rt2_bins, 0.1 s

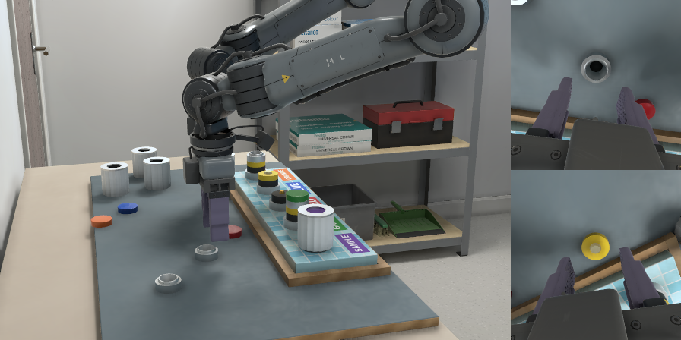R 237 -201 72, 0 0 -100, -33 -94 0, 54. L 283 69 66, -1 0 -100, 0 -100 0, 54. Base. Camera 467 1106 474, -23 -93 -29, -97 24 -1

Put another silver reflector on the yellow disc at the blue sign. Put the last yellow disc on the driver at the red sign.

0 128 128 123 128 128 130 108 132 129 124 128 128 128 109 128 128 128
